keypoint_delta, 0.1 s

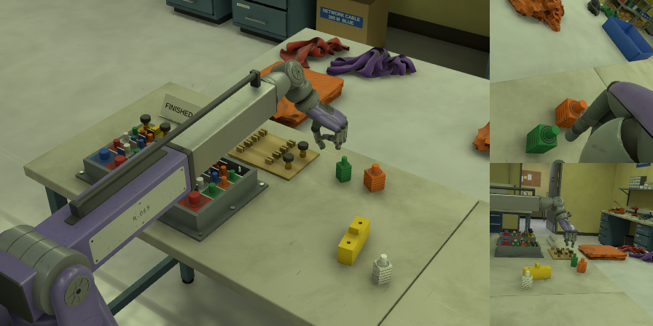R 190 1002 1488, 0 100 -1, 99 0 -15, 9, tips 15 28 122, 15 67 123, 6 36 87, -8 31 78, -18 32 70. Base. Camera 1115, -2 58 82, 100 3 0

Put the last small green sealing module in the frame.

R533511502506499499497499502t500500500i500501500m500500500r500500500l501500500 B500500500
